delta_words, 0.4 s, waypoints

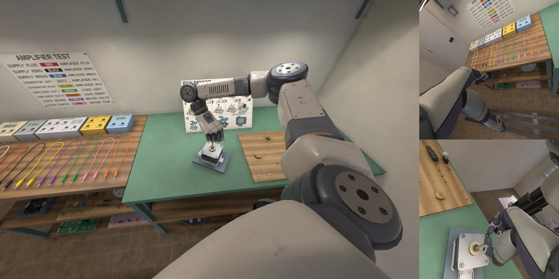R 25 455 425, 8 100 -3, 63 -8 -77, 0, tips 18 35 107, 19 55 107, 6 45 64, -10 42 57, -22 42 52. L -518 225 -49, 0 100 0, 59 0 -81, 96, tips 15 12 123, 21 -106 124, 4 -106 125, -13 -107 122, -28 -104 102. Base. Camera 611, 0 73 69, 100 0 0

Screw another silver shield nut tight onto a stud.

R left 41 down 15 near 9 ccw 27 close 1t501504497i500497499m500500500r500500500l500500500 L right 0 B500500500
